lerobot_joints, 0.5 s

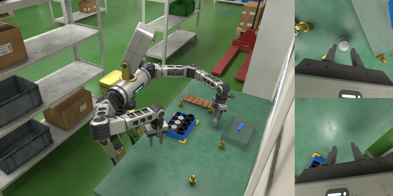R joints 120 56 -111 127 -74 84 -72, 341 -200 142, 0 0 -100, -65 -76 0, 44. L joints 85 40 -80 75 84 -95 -107, 538 253 87, 0 0 -100, 63 -77 0, 44. Torso joints 389. Base. Camera 758 -1018 1059, -41 71 -57, 86 51 1
{"right_j1.pos": 119.9, "right_j2.pos": 55.6, "right_j3.pos": -111.1, "right_j4.pos": 127.0, "right_j5.pos": -74.5, "right_j6.pos": 83.5, "right_j7.pos": -72.1, "right_grip.pos": 40, "left_j1.pos": 84.6, "left_j2.pos": 40.0, "left_j3.pos": -80.3, "left_j4.pos": 74.9, "left_j5.pos": 84.5, "left_j6.pos": -95.1, "left_j7.pos": -106.5, "left_grip.pos": 40, "t1.pos": 389.1, "forward.pos": 0.0, "left.pos": 0.0, "turn_left.pos": 0.0}

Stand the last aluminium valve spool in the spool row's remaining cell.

{"right_j1.pos": 119.9, "right_j2.pos": 55.6, "right_j3.pos": -111.1, "right_j4.pos": 126.9, "right_j5.pos": -74.4, "right_j6.pos": 83.5, "right_j7.pos": -72.2, "right_grip.pos": 40, "left_j1.pos": 83.4, "left_j2.pos": 40.1, "left_j3.pos": -80.5, "left_j4.pos": 75.1, "left_j5.pos": 83.8, "left_j6.pos": -93.8, "left_j7.pos": -106.4, "left_grip.pos": 47, "t1.pos": 389.1, "forward.pos": -0.1, "left.pos": 0.0, "turn_left.pos": 0.0}
